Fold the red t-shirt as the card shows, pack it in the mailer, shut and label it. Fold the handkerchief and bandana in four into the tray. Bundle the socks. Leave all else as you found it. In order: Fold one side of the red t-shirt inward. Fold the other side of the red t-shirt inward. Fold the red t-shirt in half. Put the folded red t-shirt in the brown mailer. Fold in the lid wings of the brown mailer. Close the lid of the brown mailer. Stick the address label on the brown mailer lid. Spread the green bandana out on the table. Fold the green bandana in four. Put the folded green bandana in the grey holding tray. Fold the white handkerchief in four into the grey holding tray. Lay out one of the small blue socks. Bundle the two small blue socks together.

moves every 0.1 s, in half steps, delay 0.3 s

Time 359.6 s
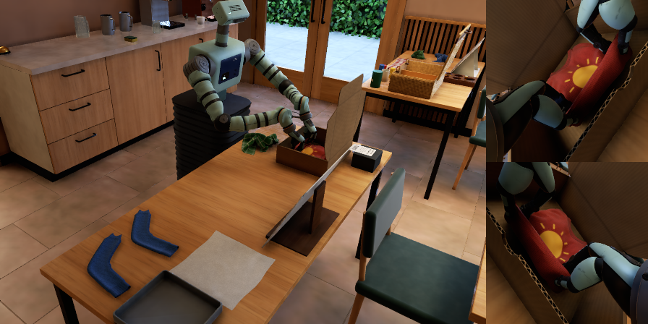C530 R573730680492600506592510462003t513525605i518540605m503541606e482689673 L592730707492599506432490573002t513474605i518459605m503459606e568687796

hold
hold
hold
hold
R498498501
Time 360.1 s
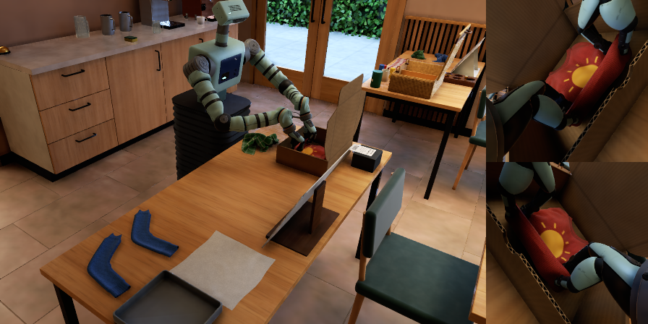C530 R573731680492599506592510462003t513525605i518540605m503541606e482689673 L592731707492599506432490572002t513474605i518459605m503459606e568687796

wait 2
R496502501504500507500 L497502505505498506500
R494506502509500513500 L495506507508498512500
R495504504 L497504503505500509500
Rt504538480
hold
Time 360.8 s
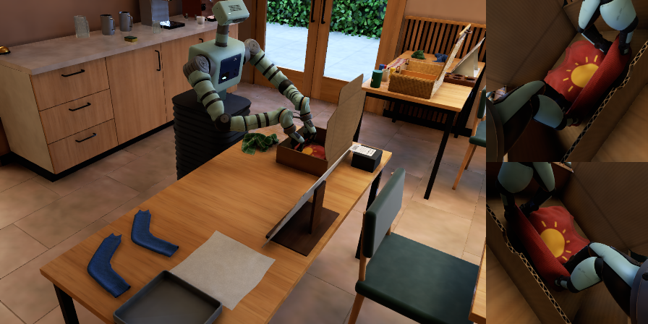C530 R572732680487599509591516463003t513525605i518540605m503541606e483689674 L591732708487599509432485571002t513474605i518459605m503459606e568687795

L498496504
hold
Rt504538482i496476486 Lt505462481
Rt502528488i498486492m501495495 L498498501t503471488i498515492m500506495
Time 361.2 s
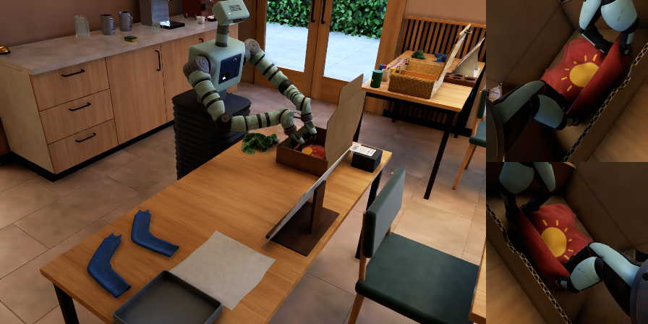C530 R572732680486598510591517463003t513525605i518540605m503541606e483689674 L591732708486599510432483572002t513474605i518459605m503459606e568687794

Rt500508497i500507500m500511500 Lt501492497i500493500m500489500
Rt499492500i500520501m500519500 Lt500508500i500481501m500481500
Rt500488500i500519500m500516500 Lt500512500i500481501m501483500
Rt500486500i499519498m500515499 Lt500514500i499482498m502483499
Rt500493500i499513498m500507500 Lt500507500m501490499
